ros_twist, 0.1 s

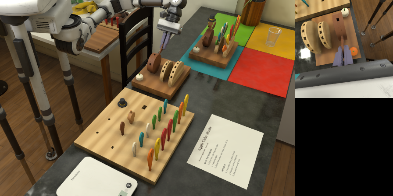R 662 88 122, -25 -56 -79, -92 39 1, 5. Base. Camera 691 -1056 844, -6 73 -68, 99 10 2

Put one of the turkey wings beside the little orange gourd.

twist: {linear: {x: -0.007, y: -0.018, z: -0.009}, angular: {x: 0.00, y: 0.00, z: 0.00}}
gripper: {position: 0.000}
cmd_vel: {linear: {x: 0.000, y: 0.000}, angular: {z: 0.00}}
